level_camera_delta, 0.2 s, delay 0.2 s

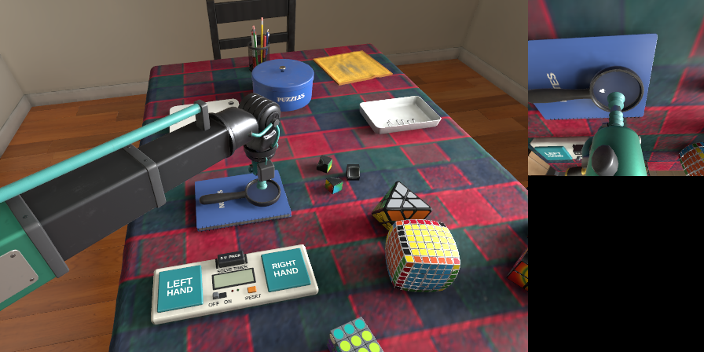R -21 547 550, 0 100 0, 93 0 36, 0. Camera 1336, -2 68 73, 100 3 0

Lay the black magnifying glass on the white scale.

R500511500500500500500
